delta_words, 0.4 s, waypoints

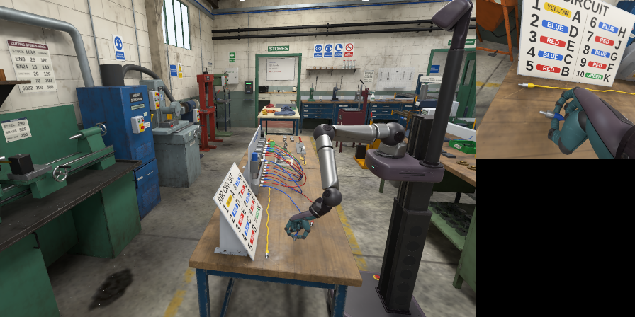R 232 667 941, -19 94 -29, -84 0 54, 2, tips 17 35 106, 21 58 108, 7 46 62, -10 44 55, -22 42 50. Base. Camera 709, -1 31 95, 100 2 0

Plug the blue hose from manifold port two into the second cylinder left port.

R right 29 up 55 away 92 cw 11 tipright 1 close 2t502516491i501484490m500499501r500500500l501500501 B500500500
